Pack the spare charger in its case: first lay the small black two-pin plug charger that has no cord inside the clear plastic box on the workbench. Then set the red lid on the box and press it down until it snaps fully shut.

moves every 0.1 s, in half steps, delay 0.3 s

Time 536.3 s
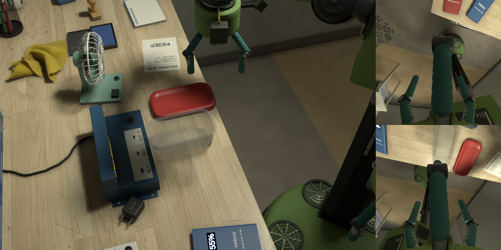C550 R513645416500600500414500550102e518603484 L571646327500600500413500550102e640601323

hold
R492508492500502500500
R479520476500508500500 L500500500
R462538456500514500500
R445554439500520500500e468496446
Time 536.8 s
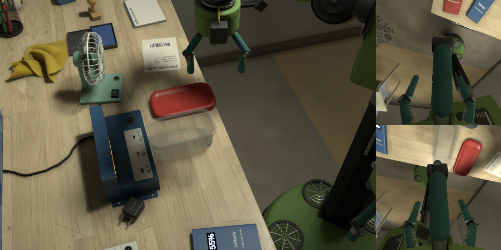C550 R513645416500600500414500550102e518603484 L571646327500600500413500550102e640601323

R432568424500524500496e475466434
R422576416500528500500e480448418
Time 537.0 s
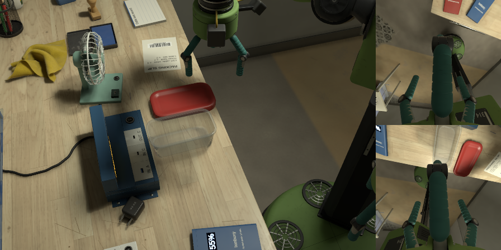C550 R511646415500600500415500552102e517604483 L571646328500600500413500550102e640601323

R418580410499530502491e478448400
R416582405499532502500e476460386
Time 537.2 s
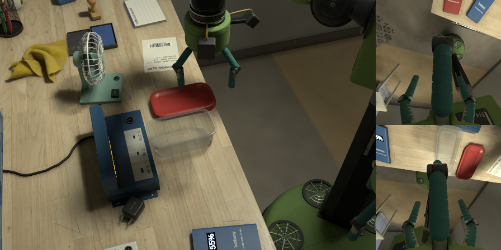C550 R507651410500600500418500557099e514604480 L571646328500600500413500550102e640601323

R414584404497532503489e475474377
R413586401497532501500
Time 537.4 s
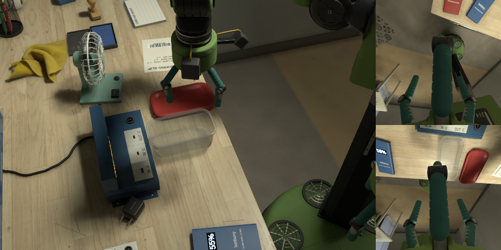C550 R501657403501600501422500563095e513600474 L571646328500600500413500550102e640601323

R412588403497532503490
R414588404497532501500
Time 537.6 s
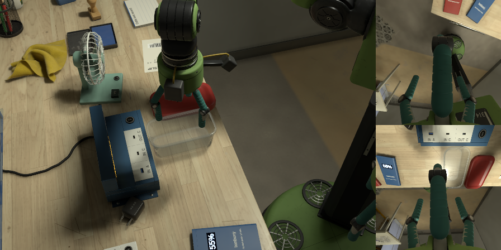C550 R494663396501600501428500570086e511596465 L571646328500600500413500550102e640601323

R416588405497530503493
R421588409497526503500
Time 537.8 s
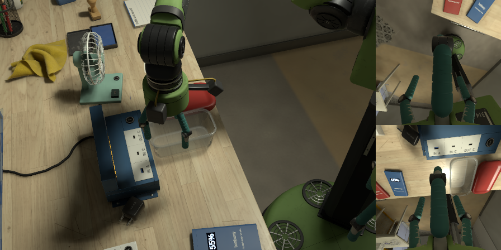C550 R487670389501600501435500576076e509594455 L571646327500600500413500550102e640601323

R428584418497518503500
R443574433
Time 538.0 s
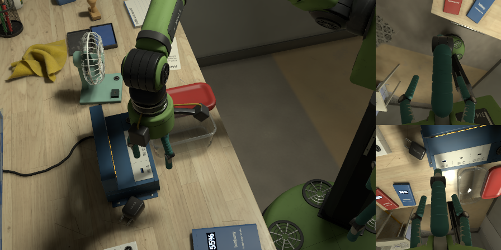C550 R482675383501600501440499580070e507596443 L571646327500600500413500550102e640601323

R458556450
R475534470
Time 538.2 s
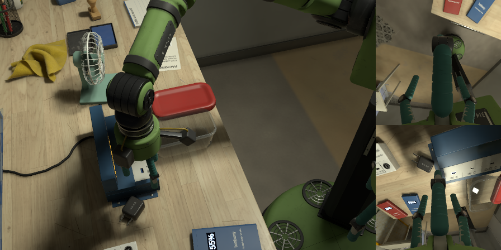C550 R474684374501600501448499585063e506600433 L571646327500600500413500550102e640601323

hold
hold
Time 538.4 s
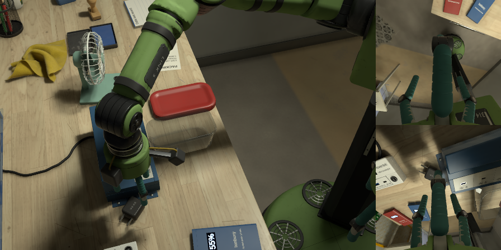C550 R469690369501600501450500587063e506605424 L571646327500600500413500550102e640601323

hold
hold
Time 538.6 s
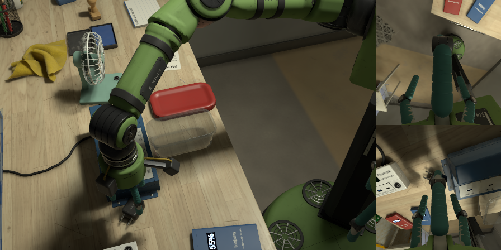C550 R467693367500600500450500587063e506610419 L571646327500600500413500550102e640601323

R502508501494502508500
R504518502490502513500
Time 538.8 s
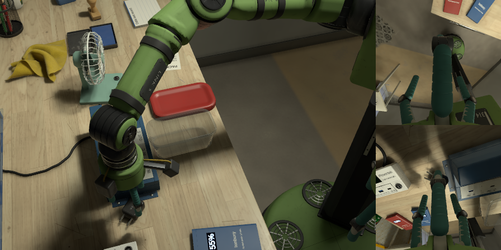C550 R467693366500600500450500587063e506610419 L571646327500600500413500550102e640601323

R504532502490502513500
R502540501
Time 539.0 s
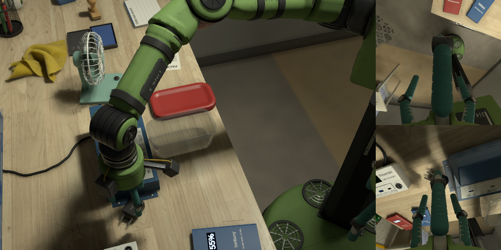C550 R467693366500600500450500587063e506610419 L571646327500600500413500550102e640601323

R498546499e502510484
R497544497e507508473
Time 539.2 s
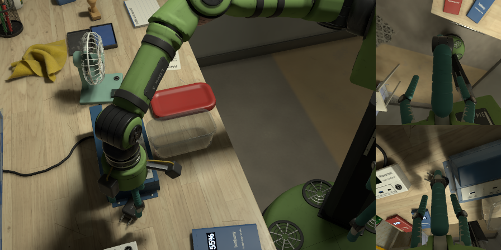C550 R467694366496600497451500587063e506609421 L571646327500600500413500550102e640601323

R497534497e509502467
R499524497e509500473
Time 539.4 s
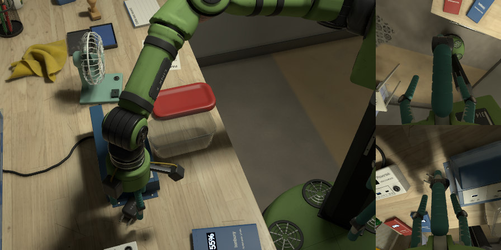C550 R468698367493600495451501587063e506609422 L571646328500600500413500550102e640601323

hold
hold
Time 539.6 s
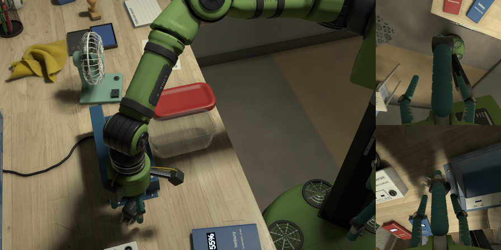C550 R467701366493600495451501587063e506610420 L571646328500600500413500550102e640601323

hold
hold
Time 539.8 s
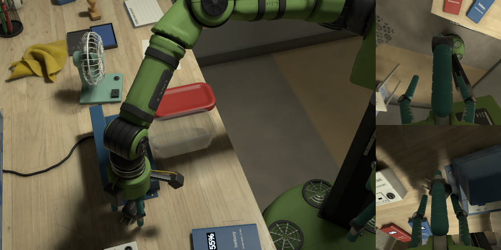C550 R467703366493600495451501587063e507610417 L571646327500600500413500550102e640601323

hold
R500500500500500500470
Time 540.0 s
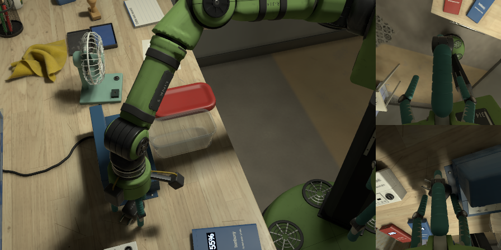C550 R467703366493600495451501587063e507610417 L571646328500600500413500550102e640601323

R500500500
hold
hold
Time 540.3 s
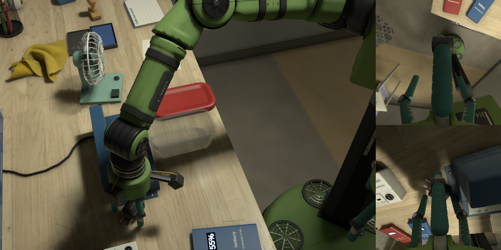C550 R467704366493600495451501587063e507610416 L571646327500600500413500550102e640601323

hold
hold
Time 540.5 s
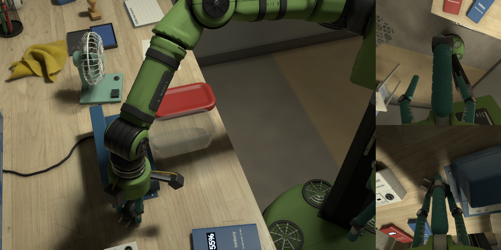C550 R467704366493600495451501587042e507610416 L571646327500600500413500550102e640601323

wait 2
R501478503
R502452505
R506412511500506500500e503448540
R512386522500510500500e505434556
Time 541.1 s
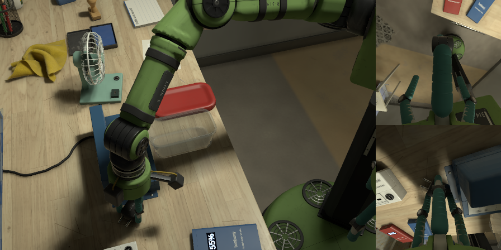C550 R467704366493600495451501587042e507610416 L571646327500600500413500550102e640601323

R526384547500516500500
R540402577502520501500
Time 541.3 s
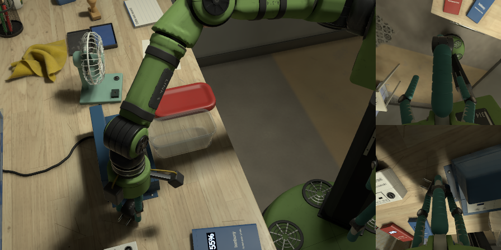C550 R467701366493600495451501587042e507608417 L571646327500600500413500550102e640601323

R552440606502524501500
R562474623503526499500
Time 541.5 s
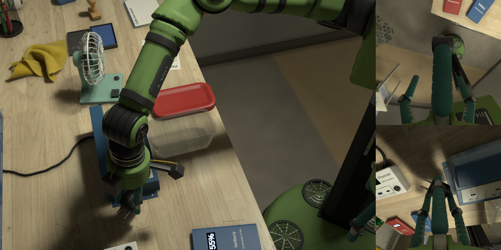C550 R468693368493600495453501588042e507603421 L571646327500600500413500550102e640601323

R569498632501526498500
R573508634501526498500e530458616
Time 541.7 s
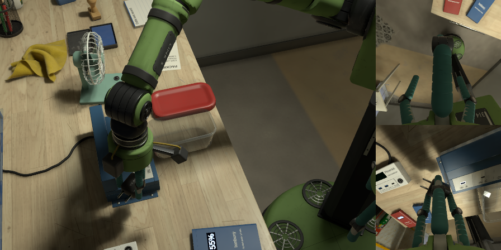C550 R470684372492600495457501590042e508596428 L571646327500600500413500550102e640601323

R573512634501526498500e538460607
R570512629501524498500e546458593
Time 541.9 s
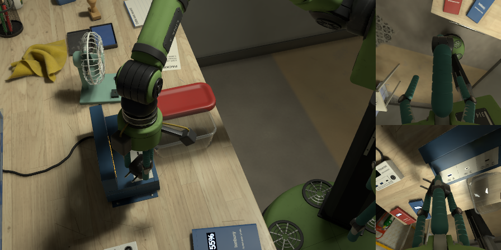C550 R475680382491600496463501593042e510591438 L571646327500600500413500550102e640601323

R561512614501520498500
R550510594503516499500
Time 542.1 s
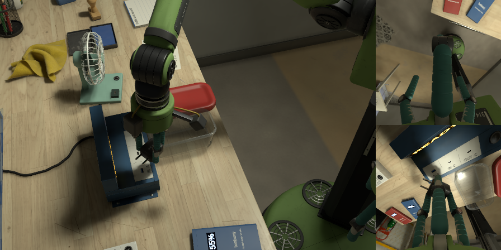C550 R480681392491600496470501595042e512588448 L571646327500600500413500550102e640601323

R532506563
hold
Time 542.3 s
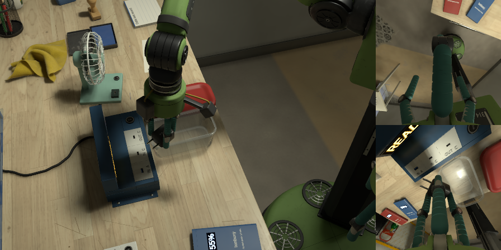C550 R486682402491600497477501597042e515584456 L571646328500600500413500550102e640601323

R505502513501502498500
hold
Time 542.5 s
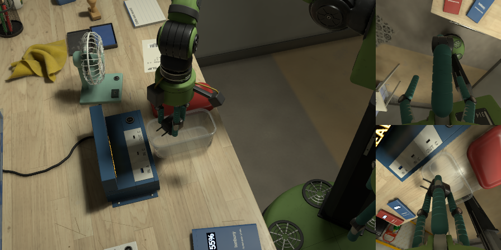C550 R490682411491600497481501598042e519582461 L571646328500600500413500550102e640601323

hold
R500500500
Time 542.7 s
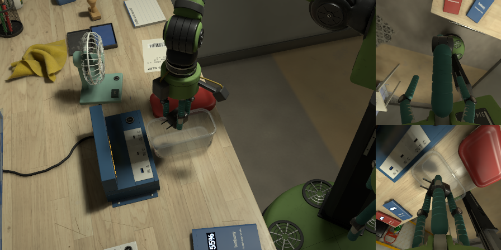C550 R492683414491600498483501599042e520580463 L571646328500600500413500550102e640601323

R501510503
R503528508
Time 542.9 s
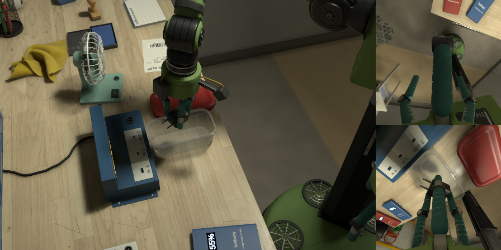C550 R492683415492600498484501599042e520581464 L571646327500600500413500550102e640601323

R504554510
R503574508
